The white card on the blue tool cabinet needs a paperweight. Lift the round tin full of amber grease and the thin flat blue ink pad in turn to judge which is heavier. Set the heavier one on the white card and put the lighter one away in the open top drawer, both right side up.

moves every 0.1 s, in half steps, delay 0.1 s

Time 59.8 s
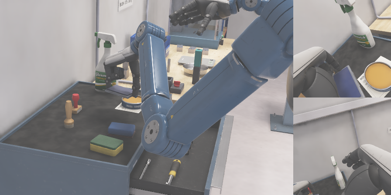C521 R545581677432558456436480574136t521485675i530648677m506649678r482650673l460647646e709588651 L486640633498600503586503449072t521496677i521371679m509436589r486439579l469441572e524632516

L616500491
L614506501495500497500
L614512510
L611518518e549510534
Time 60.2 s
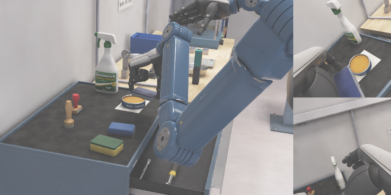C521 R545581677432558456436480574136t521485675i530648677m506649678r482650673l460647646e709588651 L509641631499600502586502450072t521496677i521371679m509436589r486439579l469441572e534638517

L609524527498500498500e550508538
L604530534498498498500e554508539
L599538539e558508538
L591546542e557506534
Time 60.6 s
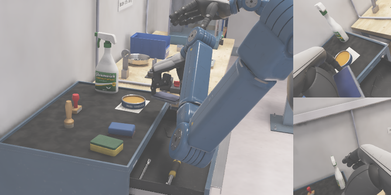C521 R545582677432558456436480574136t521485675i530648677m506649678r482650673l460647646e709588651 L532646636500600501587501450072t521496677i521371679m509436589r486439579l469441572e545640523

L583556544e556506530
L575564543e551506525
L565574543502498500500e548504520
L552582537e541504513
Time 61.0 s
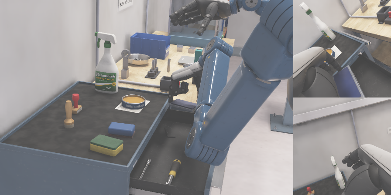C521 R545582677432558456436480574136t521485675i530648677m506649678r482650673l460647646e709588651 L550658646500600499587500451072t521496677i521371679m509436589r486439579l469441572e556642529

L538588530e533506504
L524586518e522508496
L512578510
L505564503
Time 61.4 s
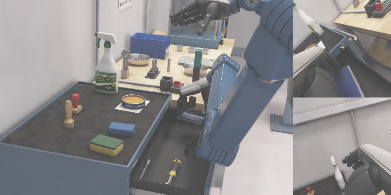C521 R545582677432558456436480574136t521485675i530648677m506649678r482650673l460647646e709588651 L558676653499600499587500451072t521496677i521371679m509436589r486439579l469441572e564643530

L502554498
L499540496
L497528496
L497514496
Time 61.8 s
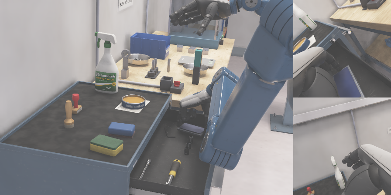C521 R545581677432558456436480574136t521485675i530648677m506649678r482650673l460647646e709588651 L560688654500600500587500451072t521496677i521371679m509436589r486439579l469441572e566645528

hold
hold
L497500496t501490500i501510500
L497498496t500497500i500503500
Lt500501500i500499500
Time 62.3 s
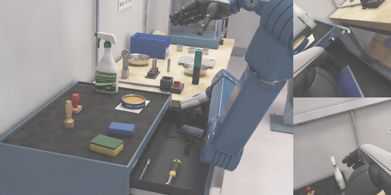C521 R545582677432558456436480574136t521485675i530648677m506649678r482650673l460647646e709588651 L559689654500600500587500451072t521497677i521371679m509436589r486439579l469441572e566645527

hold
Lt500501500i500499500
Li500499500
Lt500503500i500497500
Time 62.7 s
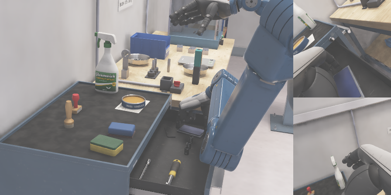C521 R545581677432558456436480574136t521485675i530648677m506649678r482650673l460647646e709588651 L559689654500600500587500451075t521498677i521368678m509436589r486439579l469441572e566645527

Lt500507500i500494500m500501505r500502503l501502503
Lt500508500m500502510r500501505l500501505
Lt500505500i500496500m500503511r500504507l501504506
Lm500501509r500502508l501502507
Lt501500500m500500506r500500505l500500505
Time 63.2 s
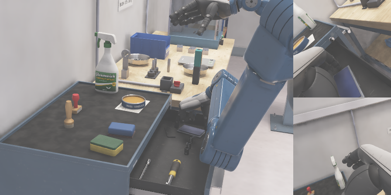C521 R545582677432558456436480574136t521485675i530648677m506649678r482650673l460647646e709588651 L559689654500600500587500451085t521506677i521362678m509438598r486441584l469443577e566645527

Lr500499505l500499504
Lm500500502r500500503l501500503
Lr500500503l501500502
Lm500500501r500501502l501501502
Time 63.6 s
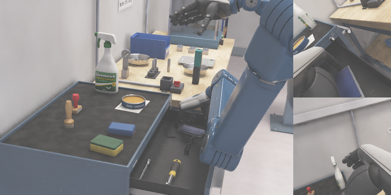C521 R545581677432558456436480574136t521485675i530648677m506649678r482650673l460647646e709588651 L559689654500600500587500451086t521506677i521361678m509438604r486442591l469444583e566645527

hold
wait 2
L497498496
hold
hold
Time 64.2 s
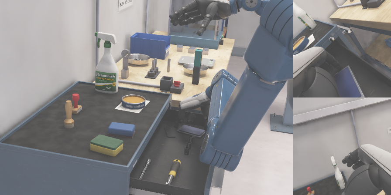C521 R545581677432558456436480574136t521485675i530648677m506649678r482650673l460647646e709588651 L559689654500600500587500451086t521506677i521361678m509438605r486443594l470445585e566645527

hold
L500474498t500502500i500498500
L500450498
L500424498e488486525
L500410498e485484527
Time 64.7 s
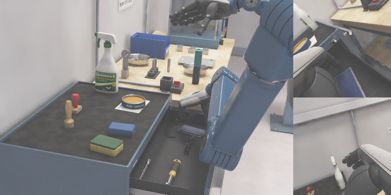C521 R545582677432558456436480574136t521485675i530648677m506649678r482650673l460647646e709588651 L559685654500600501587501451088t521508677i521359678m509438605r486443594l470445585e566645528

L498398500508500501500e486486523
L499396504515500503500e488490514
L499398506521500504500e490492510
L498398511525500504500e490494510
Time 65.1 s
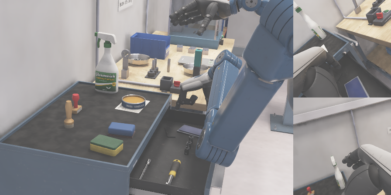C521 R545582677432558456436480574136t521485675i530648677m506649678r482650673l460647646e709588651 L559665654499600507587504452089t521508677i521359678m509438605r486443594l470445585e563643530

L496406513527500503500e489496506
L496416513527500505500e490496502
L496434511525500506500e487498496
L497454507523500504500e472496491
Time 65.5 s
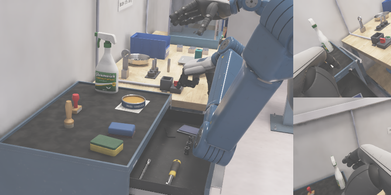C521 R545581677432558456436480574136t521485675i530648677m506649678r482650673l460647646e709588651 L558646658496597525587516453089t521508677i521359678m509438605r486443594l470445585e561642530

L498474502521500502500e463496486
L498486498519500503500e467498484
L499496496e480500489
hold
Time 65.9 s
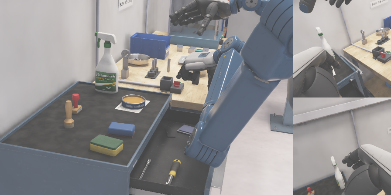C521 R545582677432558456436480574136t521485675i530648677m506649678r482650673l460647646e709588651 L558639661493592539587525457089t521508677i521359678m509438605r486443594l470445585e555642527

hold
hold
hold
hold
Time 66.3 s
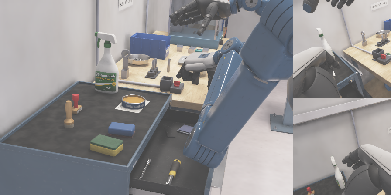C521 R545581677432558456436480574136t521485675i530648677m506649678r482650673l460647646e709588651 L558639661493591540586526457089t521508677i521359678m509438605r486443594l470445585e554642527

hold
hold
hold
hold
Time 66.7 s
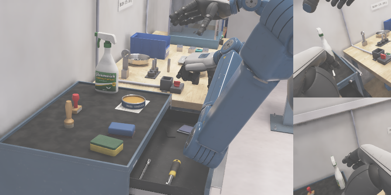C521 R545582677432558456436480574136t521485675i530648677m506649678r482650673l460647646e709588651 L558639661493591540586526457089t521508677i521359678m509438605r486443594l470445585e554642527

hold
hold
hold
hold
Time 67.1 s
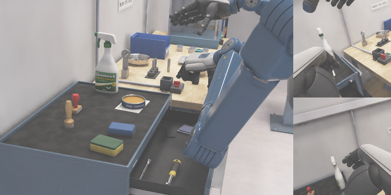C521 R545581677432558456436480574136t521485675i530648677m506649678r482650673l460647646e709588651 L558639661493591540586526457089t521508677i521359678m509438605r486443594l470445585e554642527

done
